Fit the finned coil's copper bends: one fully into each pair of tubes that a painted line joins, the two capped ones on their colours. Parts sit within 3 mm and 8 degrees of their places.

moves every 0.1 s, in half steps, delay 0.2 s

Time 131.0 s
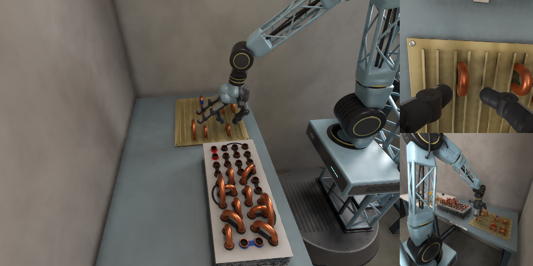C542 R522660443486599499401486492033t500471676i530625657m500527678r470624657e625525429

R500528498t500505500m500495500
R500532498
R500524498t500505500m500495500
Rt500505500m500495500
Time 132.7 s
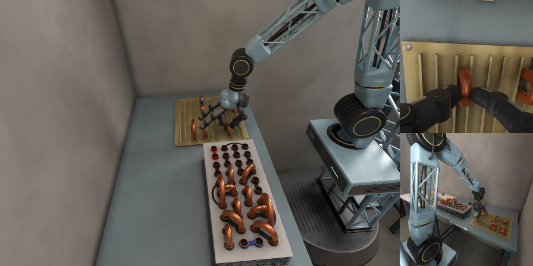C542 R522665442486599499401486492009t500482675i530615664m500515677r470616664e622525429

R501422482i500492505r500492505
R501414460i500492505r500492505
R502420438i500492504r500492505
R502436416i500495502r500491504
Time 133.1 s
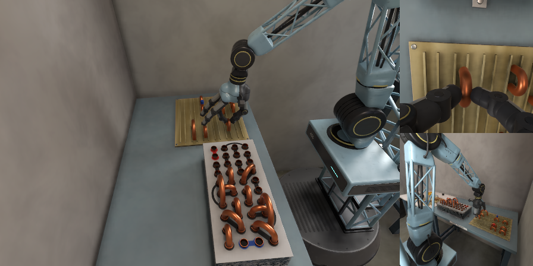C542 R522653440486599499401486492009t500482675i530605671m500515677r470605671e632524428

R502452404
R503466398498500498500i500496502r500495502
R503474396
R505478394
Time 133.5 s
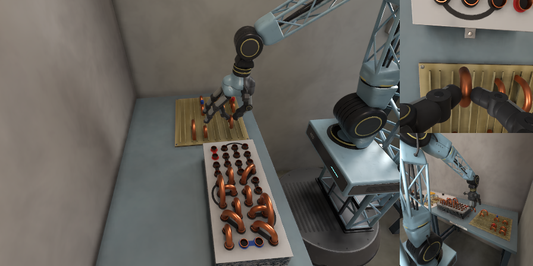C542 R523641423486599499401486492009t500482675i530598674m500515677r470595676e638523427

R505478392
R503478392
R501480394
R503486394
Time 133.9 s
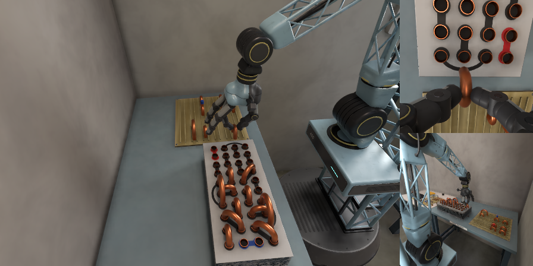C542 R524636403487599499401487492009t500482675i530595676m500515677r470594676e638523426

R505494398
R504516416
R502534440
R500538468
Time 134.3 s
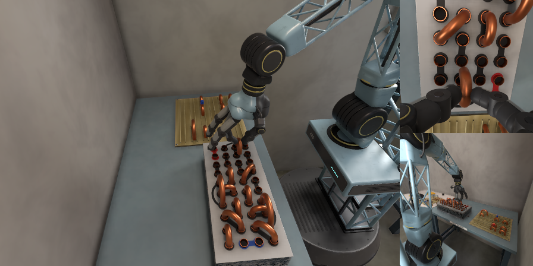C542 R525633382487599499401487492009t500482675i530595677m500515677r470594676e634524423

R501528490
R500514500
R500506502498500500500
hold
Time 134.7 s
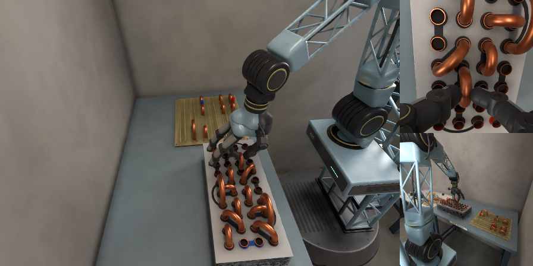C542 R525640374487599499401487492009t500482675i530595677m500515677r470594676e629524421

hold
Rt500515494i500501499m500477490r500501500
R502504502t500523489m500466482r500502499
R504508502t500524488m500464480r500501500
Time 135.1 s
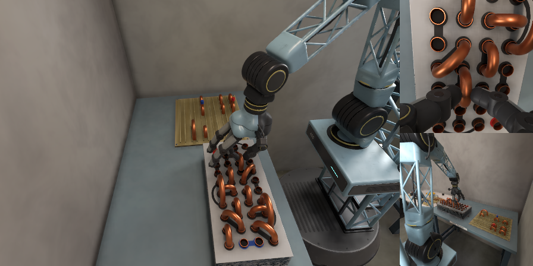C542 R525641374487599498401487492009t500482675i530595677m500515677r470594676e629524421

R502512502t500525488
R500512500i500499500m500464480r500499500
R500512500
R500510500
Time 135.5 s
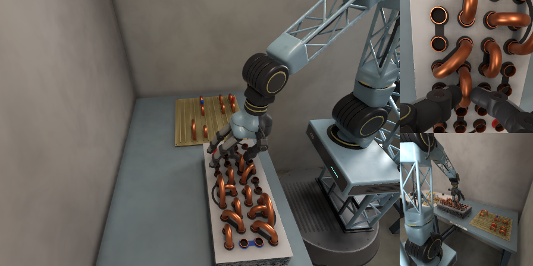C542 R525642374487599498401487492008t500483675i530596676m500514677r470596676e629524421

R500510500
R500512502
R500516502
R500516502
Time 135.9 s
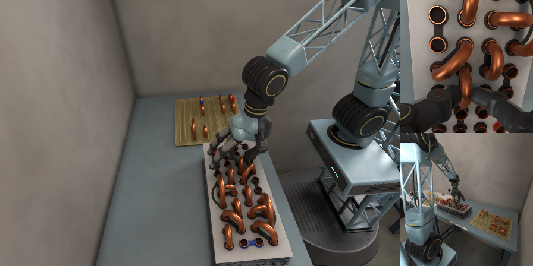C542 R525644374487599498401486492008t500483675i530594676m500514677r470594676e628524421

hold
R502510502
hold
hold
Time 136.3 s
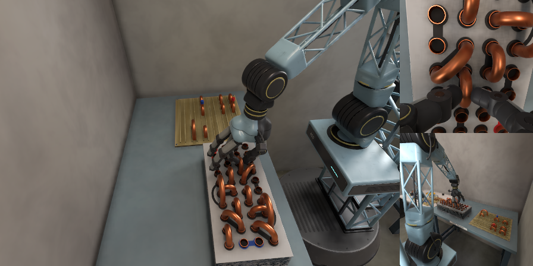C542 R525645374486599498401486492008t500484675i530594676m500514677r470595676e627525421

R500504502t500512495m500480492
R500500502t500500501m500499500
R500500502t500499500m500501500
R500498502
R500486502t500499499m500500499
R500472506i500502499m500500499r500502499
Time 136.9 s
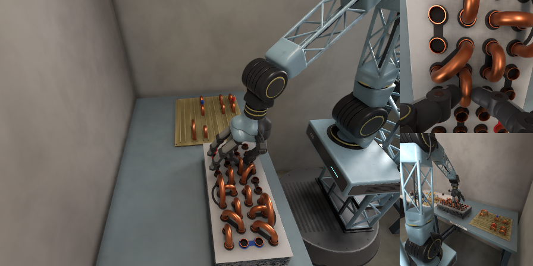C542 R525645374487599498401487492011t500482676i530594676m500516678r470595676e628525421

R502464528t500495500i500504498m500505500r500504498
R504468558t500491501i500516491m500509501r500516491
R504482588t500490501i500520489m500510501r500520489
R505496607i500517490r500517490
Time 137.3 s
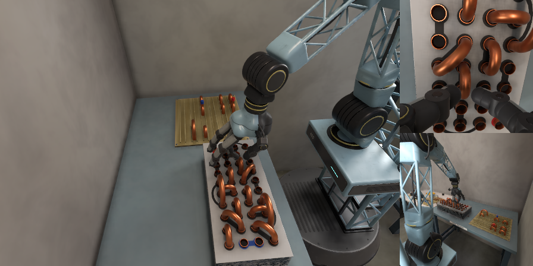C542 R526640377487599498401487492016t500480675i530597675m500518677r470597675e633524422

R504508615i500515490r500512492
R506510615i500510492r500510492
R507512613i500508493r500509493
R507512613i500505496
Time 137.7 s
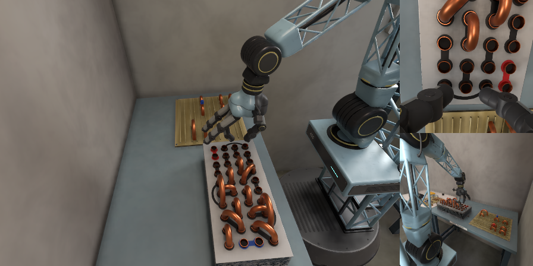C542 R526639396487599497401486492032t500472676i530616664m500526678r470615664e638523425

R506512615
R504510615
R504510615
R506512615
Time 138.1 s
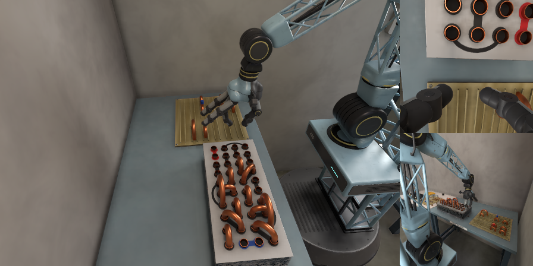C542 R527641419487599497401487492033t500471676i530625656m500527678r470624657e641523427

R506512615502502500500
R506512615
R505512613
R505512613
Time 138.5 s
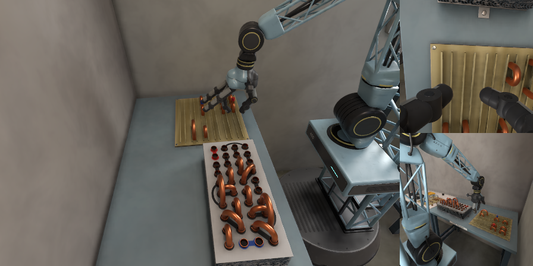C542 R528643443487599497401487492033t500471676i530625657m500527678r470624657e640523429

R504510615
R504512615
R504512615
R507512613504500502500
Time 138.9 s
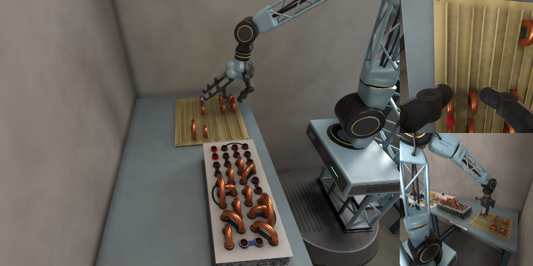C542 R529646466487599498401487493033t500471676i530625657m500527678r470624657e634524431

R507518613
R505526607
R502542588
R502550562
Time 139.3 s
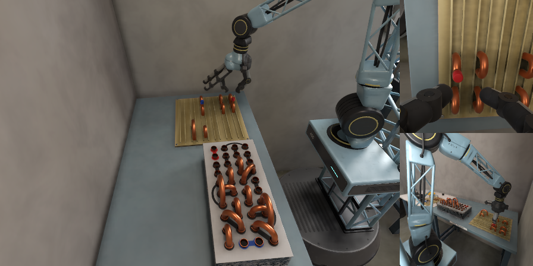C542 R530648489486599498401486492033t500471676i530625657m500527678r470624657e626525435

R502546532
R501534510
R502516500
hold
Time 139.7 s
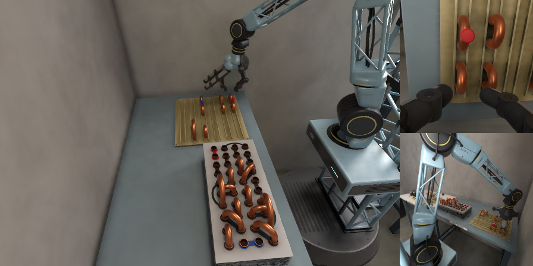C542 R531658503486599499401486492033t500471676i530625657m500527678r470624657e614528441

R500500500500502500500
hold
hold
R500508500t500502500m500498500
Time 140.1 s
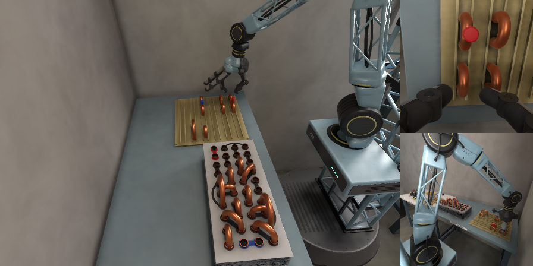C542 R531660503486599499401486493033t500471676i530625657m500527678r470624657e614528441

R500518500t500505500m500495500
R500526500t500507498i500499501m500489497r500499501
R500524500t500501500i500499500m500499500r500500499
R500520500t500501500m500499500
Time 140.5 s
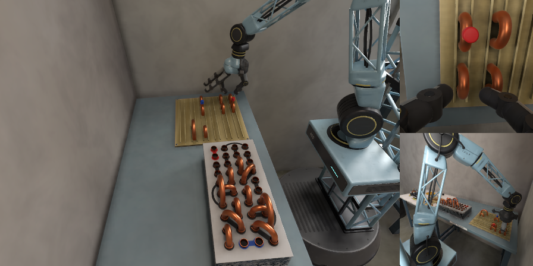C542 R531661503486599499401486493030t500472676i530625657m500525678r470624657e613528442

R500512500t500510497i500498501m500487496r500498502
R500506500t500500501i500503497m500500501r500501499
Rt500505499i500504496m500494498r500499501
Rt500496502i500508492m500507503r500500499
